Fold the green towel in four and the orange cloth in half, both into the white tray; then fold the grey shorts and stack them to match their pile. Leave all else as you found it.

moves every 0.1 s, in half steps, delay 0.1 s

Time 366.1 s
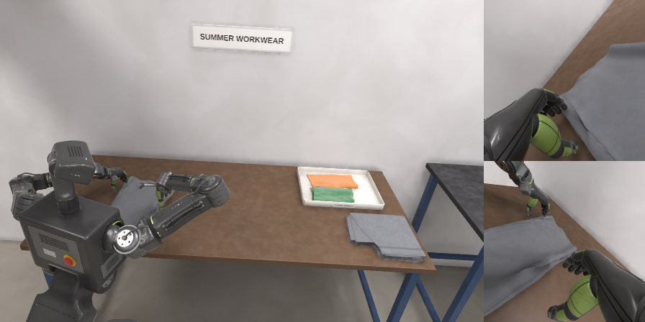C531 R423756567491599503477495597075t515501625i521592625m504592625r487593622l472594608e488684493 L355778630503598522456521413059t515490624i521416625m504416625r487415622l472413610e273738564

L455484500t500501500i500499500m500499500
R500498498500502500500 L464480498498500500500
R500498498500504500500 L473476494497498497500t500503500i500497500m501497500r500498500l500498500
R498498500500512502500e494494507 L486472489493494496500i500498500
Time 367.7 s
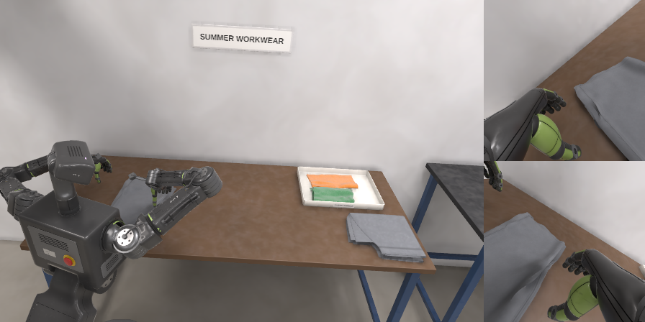C531 R419756574488599507512495599075t515501625i521592625m504592625r487593622l472594608e481683505 L343757619513599502474505404076t515499625i521407626m504408625r487407621l472406607e265728559

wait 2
R493508513500502500500e486496517 L515506489
R485516527500504500500 L529514480500498500500
R479524536500504500500 L539522474e515510514
R476528542500506500500 L543526473500498500500e521512517
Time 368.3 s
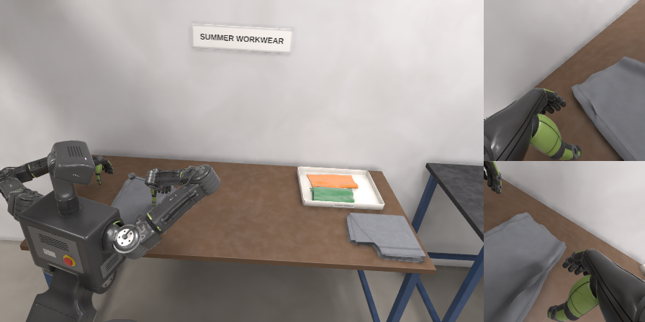C531 R417758579489599507514495599076t515501625i521592625m504592625r487593622l472594608e477683511 L347760617513599502475505403076t515499625i521407626m504408625r487407621l472406607e267729561

R474530543500506500500 L546528472e525516518
R474532541502506500500 L546530470500498500500
R477534538502508500500 L542532471
R480536532502508500500 L536534476500498500500
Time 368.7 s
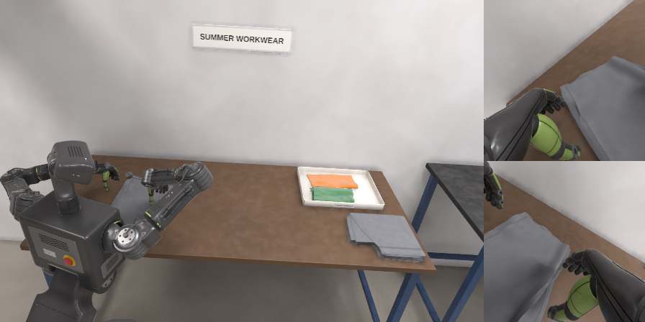C531 R411766588489599507518495598076t515501625i521592625m504592625r487593622l472594608e469689521 L357766611513599502476505403076t515499625i521407626m504408625r487407621l472406607e272734565

R484536523500506500500 L527534482
R489536514500504500500 L517536488500498500500
R492534508 L510534492
R494534507502502499500e486520517 L508532494
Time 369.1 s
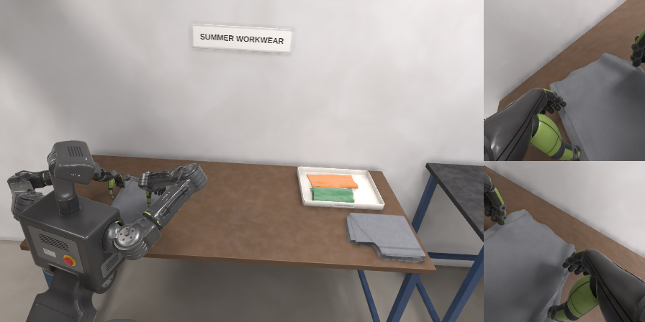C531 R408774593489599507522495597076t515501625i521592625m504592625r487593622l472594608e465695526 L362775608513599502477505403076t515499625i521407626m504408625r487407621l472406607e275738566

R495532505 L508530494
R495530503 L505530495
R498528500 L503526497
R499524498 L503522497
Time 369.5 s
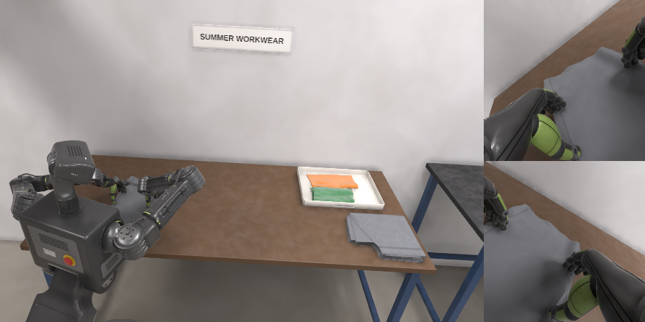C531 R407781595490599508523495597076t515501625i521592625m504592625r487593622l472594608e463699529 L363782607513599502477505403076t515499625i521407626m504408625r487407621l472406607e276741565

R500518498 L503516497
R500514498 L503514497
R500506498
R500502498 L500502498
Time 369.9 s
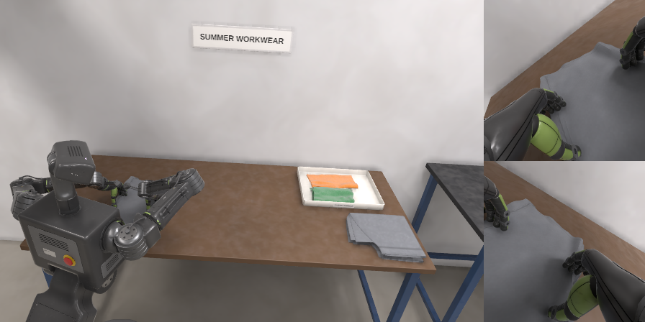C531 R406785595490599508523494597075t515501625i521592625m504592625r487593622l472594608e463702530 L363786607513599502477505403076t515499625i521407626m504408625r487407621l472406607e276742564

Lr500501501
Rm500501500 L500498498
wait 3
R500500498r501499500 L500500498t500499500
R500502498498500501500 L500502498
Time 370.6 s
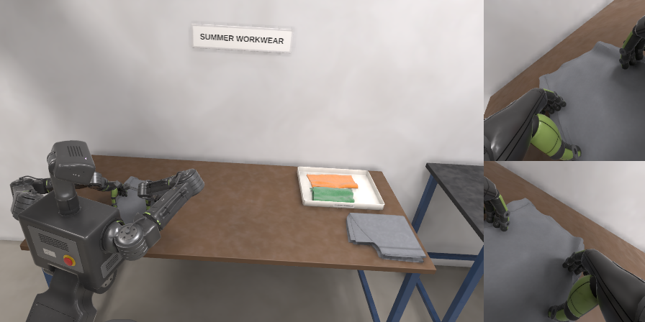C531 R406785595490599508523494597076t515501625i521592625m504592625r487593622l472594608e463702530 L363786607513599502477505403076t515499625i521407626m504408625r487407622l472406607e276742564

R502502499t501499499 L500502498
R500502498498500501500 L500502498498500501500r501500499
R500504498 L500504498
L502504499
